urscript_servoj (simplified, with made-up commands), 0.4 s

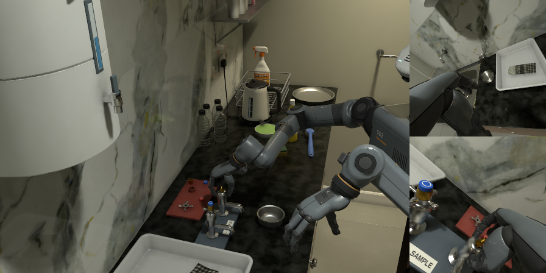R joints 43 61 -51 109 34 -83 83, 623 -256 969, 0 0 -100, 88 -47 0, 20, tips 16 21 123, 26 69 125, 6 45 63, -14 43 56. L joints 32 75 1 126 71 -97 43, 523 307 1208, 0 0 -100, -100 0 0, 96, tips 17 13 122, 29 -106 123, 6 -107 125, -18 -107 121. Torso joints 685. Base. Camera 890 1052 1895, -14 -88 -46, -98 19 -5
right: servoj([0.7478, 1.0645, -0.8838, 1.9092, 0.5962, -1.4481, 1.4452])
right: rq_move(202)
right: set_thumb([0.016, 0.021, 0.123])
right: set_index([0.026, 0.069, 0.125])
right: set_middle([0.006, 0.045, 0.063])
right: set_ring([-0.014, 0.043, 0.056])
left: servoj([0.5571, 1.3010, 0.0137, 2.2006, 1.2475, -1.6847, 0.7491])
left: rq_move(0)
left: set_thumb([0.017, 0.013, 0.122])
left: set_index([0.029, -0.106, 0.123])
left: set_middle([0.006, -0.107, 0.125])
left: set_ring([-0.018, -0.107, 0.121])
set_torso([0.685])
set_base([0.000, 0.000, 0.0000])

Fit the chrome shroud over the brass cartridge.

right: servoj([0.7488, 1.0696, -0.8795, 1.9146, 0.6024, -1.4463, 1.4365])
right: rq_move(194)
right: set_thumb([0.016, 0.018, 0.123])
right: set_index([0.026, 0.071, 0.125])
right: set_ring([-0.013, 0.043, 0.056])
left: servoj([0.5580, 1.3010, 0.0134, 2.2005, 1.2477, -1.6852, 0.7493])
set_base([0.000, 0.000, 0.0001])
